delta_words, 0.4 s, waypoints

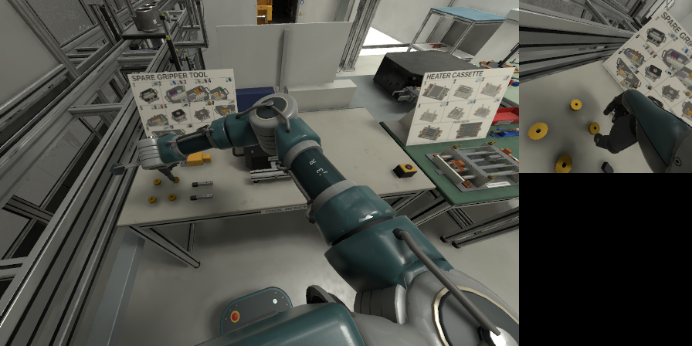R -333 516 400, -1 100 1, -46 -2 89, 25, tips 15 19 124, 15 75 126, 6 43 74, -10 40 66, -21 39 60. Base. Head -17 52. Camera 1419, 0 79 61, 100 0 0

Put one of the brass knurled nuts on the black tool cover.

R right 3 down 35 near 2 tipnear 1 close 10t500506500i500493500m500500501r500500500l501500500 B500500500
